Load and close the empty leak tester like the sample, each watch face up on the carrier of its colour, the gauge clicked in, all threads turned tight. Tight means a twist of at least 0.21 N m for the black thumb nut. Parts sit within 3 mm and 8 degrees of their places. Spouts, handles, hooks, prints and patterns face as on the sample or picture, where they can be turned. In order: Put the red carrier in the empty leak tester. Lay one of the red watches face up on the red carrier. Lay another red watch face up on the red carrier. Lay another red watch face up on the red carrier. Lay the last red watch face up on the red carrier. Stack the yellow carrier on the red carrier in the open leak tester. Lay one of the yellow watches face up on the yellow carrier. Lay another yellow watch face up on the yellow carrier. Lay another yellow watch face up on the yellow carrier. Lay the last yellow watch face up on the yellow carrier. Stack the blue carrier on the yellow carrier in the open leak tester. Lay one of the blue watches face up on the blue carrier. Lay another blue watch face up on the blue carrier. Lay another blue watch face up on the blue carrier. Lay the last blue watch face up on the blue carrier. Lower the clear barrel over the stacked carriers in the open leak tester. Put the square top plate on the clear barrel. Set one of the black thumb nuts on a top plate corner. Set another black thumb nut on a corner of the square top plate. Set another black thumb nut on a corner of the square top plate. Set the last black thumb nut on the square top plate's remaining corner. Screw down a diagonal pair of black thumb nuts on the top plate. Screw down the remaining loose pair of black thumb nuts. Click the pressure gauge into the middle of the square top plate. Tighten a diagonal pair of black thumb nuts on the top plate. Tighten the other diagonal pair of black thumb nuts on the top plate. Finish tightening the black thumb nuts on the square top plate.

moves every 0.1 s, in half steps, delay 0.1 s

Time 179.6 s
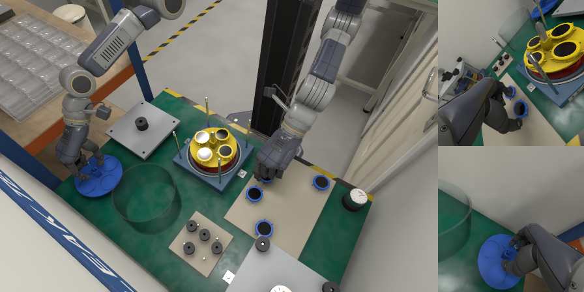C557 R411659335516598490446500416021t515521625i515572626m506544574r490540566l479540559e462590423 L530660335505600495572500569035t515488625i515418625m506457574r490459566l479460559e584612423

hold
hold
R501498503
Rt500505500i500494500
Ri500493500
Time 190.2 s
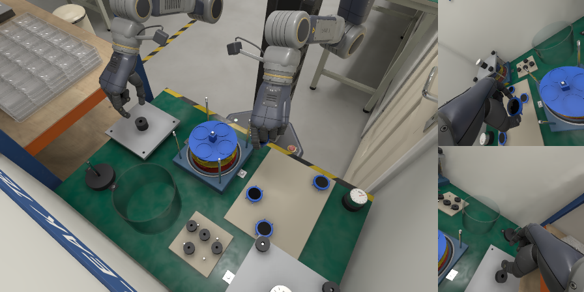C557 R440629365509599494443500418022t515521624i515572626m506543574r490541566l478539559e486611450 L521629342506600498528501596025t515481624i515426625m506455563r490457556l478458551e582614411

R442502518501500503500 L444490547502466501500
R467500511 L442498551502466501500
R486498507 L442500551500466500500e441486441
R497498503 L446506548500466500500
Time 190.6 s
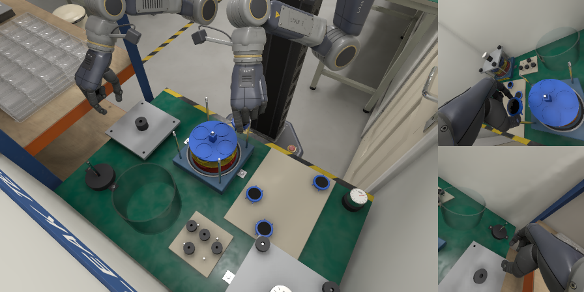C557 R426630368508600495443500418022t515521624i515572626m506543574r490541566l478539559e483610447 L509626352507600500503500600025t515481624i515426625m506455562r490457556l478458551e573613398

R502498501502500501500 L454518541502470501500
L471532526502484501500
L491540511
L503528503
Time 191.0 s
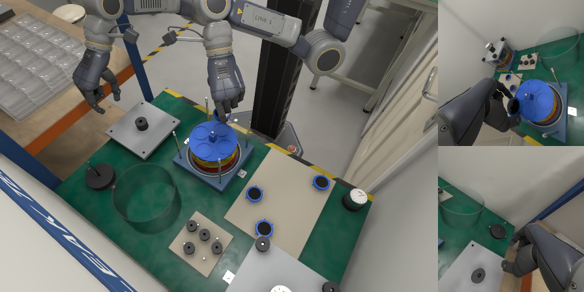C557 R425630369507600495443500418022t515521624i515572626m506543574r490541566l478539559e482610446 L499630360507600501483500599025t515481624i515426625m506455562r490457556l478458551e563610392

L504512500
hold
L502500501500498500500
hold
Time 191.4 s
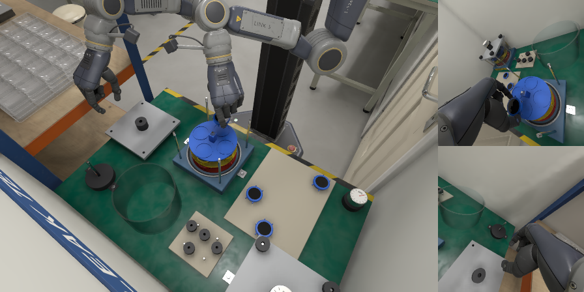C557 R425630369507600495443500418022t515521624i515572626m506543574r490541566l478539559e482610446 L499634360507600501483500599025t515481624i515426625m506455562r490457556l478458551e564610393

hold
hold
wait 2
R504498500
hold
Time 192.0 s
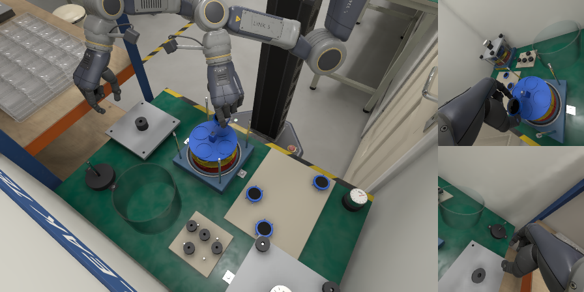C557 R425630369507600495443500418022t515521624i515572626m506543574r490541566l478539559e482610446 L499634361507600501482500598025t515481624i515426625m506455562r490457556l478458551e564610393

hold
hold
L502512501t502487498i501513498
L499524502t502489498i500511498
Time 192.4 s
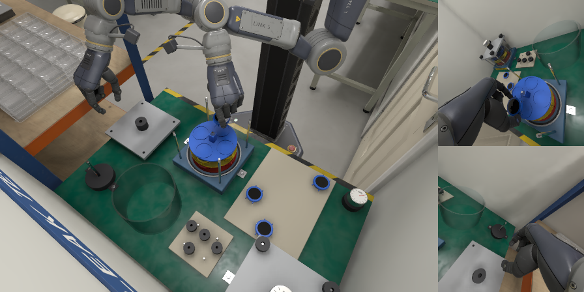C557 R426630368507600495443500418022t515521624i515572626m506543574r490541566l478539559e482610446 L499634360507600501482500598025t515481624i515426625m506455562r490457556l478458551e564610393

L501534503t502490498i501510498
L501536503t501491499i501509499
L502530501
L502520501t500491499i501508499
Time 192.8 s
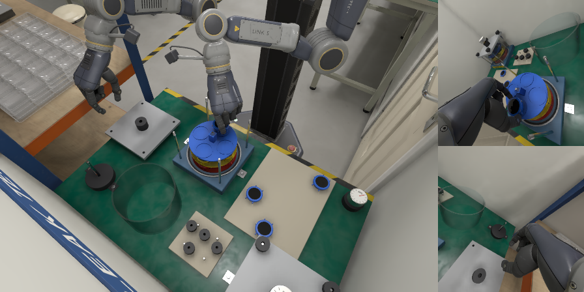C557 R426630368507600495443500418022t515521624i515572626m506543574r490541566l478539559e482610446 L499642361507600501482500598026t517481624i515426625m506455562r490457556l478458551e566611394

L502512501t500492499m500500501
Lr500500501l500500501
L502500501
Lm500501501r500501501
hold
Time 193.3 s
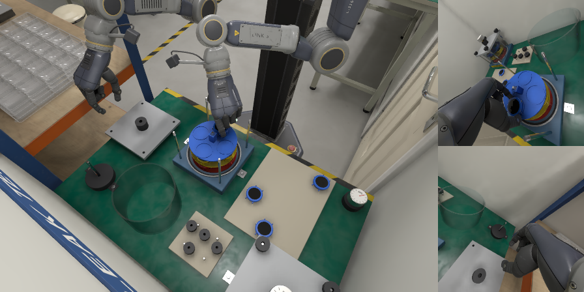C557 R426630368507600495443500418022t515521624i515572626m506543574r490541566l478539559e482610446 L499644361507600501482500598026t516481625i515426625m506455563r490457557l478458551e567611395

Lt499492499
Lt499494499i500506499
Lt500498500i500502500
Lt501501500i500499500
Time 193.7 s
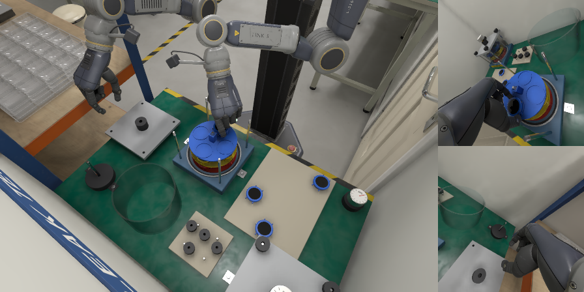C557 R426630368507600495443500418022t515521624i515572626m506543574r490541566l478539559e482610446 L499644361507600501482500598026t515481625i515425625m506456564r490457557l478458551e567611395

Lt501502500i500498500
Lt500503500i500497500
Lt500504500i500496500
Lt499505500i500495500m500501504r500501504l500501501
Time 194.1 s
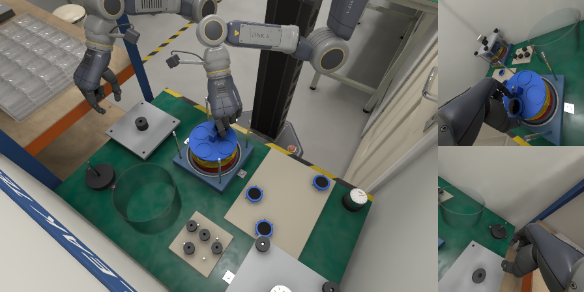C557 R426630368507600495443500418022t515521624i515572626m506543574r490541566l478539559e482610446 L499644361507600501482500598030t516484625i515422626m506456564r490457557l478458551e567611395

Li500497500m500501507l501502505
Lt499501500m500501507l500501504
Lm500500505r500500502l500501502
Lm500500503r500500502l500500502
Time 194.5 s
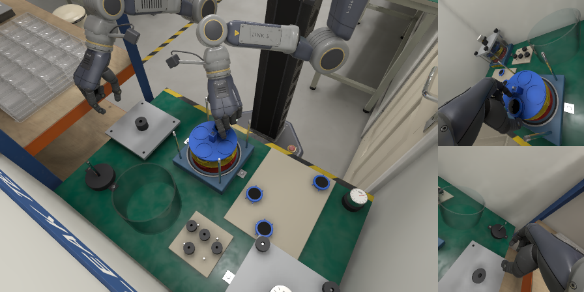C557 R426630368507600495443500418022t515521624i515572626m506543574r490541566l478539559e482610446 L499644361507600501482500598035t515488625i515419626m506457571r490458561l478460555e567611395

L502492501
L502484501m500500501r500500502
L502476501r500500502l501500502
L501468503
